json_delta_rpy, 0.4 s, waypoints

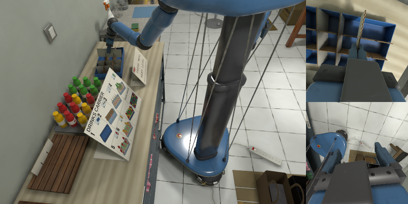R 321 -495 930, 0 0 -100, 0 -100 0, 94. L 567 544 913, 8 35 -93, 97 -23 -1, 7. Base. Camera -727 483 1761, 64 -11 -76, -26 -96 -7

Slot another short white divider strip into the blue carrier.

{"right": {"position": {"x": 0.0, "y": 0.1, "z": 0.0}}, "left": {"position": {"x": 0.2, "y": 3.4, "z": -17.9}, "rotation": {"roll": -6.7, "pitch": 1.7, "yaw": -0.1}, "grip": 0.00}, "base": {"forward": 0.4, "left": -0.1, "turn_left": 0.0}}
